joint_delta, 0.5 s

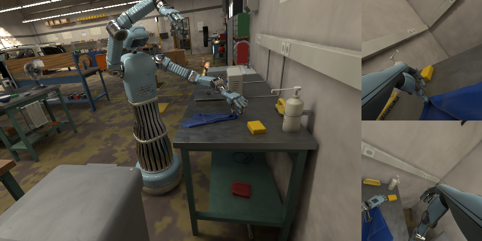R joints 137 32 -70 66 -97 96 -117, 527 94 1409, 0 0 -100, 100 0 0, 108, tips 16 23 126, 25 155 127, 7 155 127, -11 156 122, -28 156 103. L joints 51 41 -25 58 44 -34 9, 774 288 931, 21 -2 -98, -97 8 -21, 33, tips 16 -65 127, 25 -114 128, 6 -114 127, -11 -114 122, -28 -117 106. Torso joints 406. Camera 1452 -525 1417, -77 46 -44, 56 82 -12

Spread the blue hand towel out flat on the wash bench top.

L475586505546645398400499t500500501i499499500m500499500r500500500l501500500
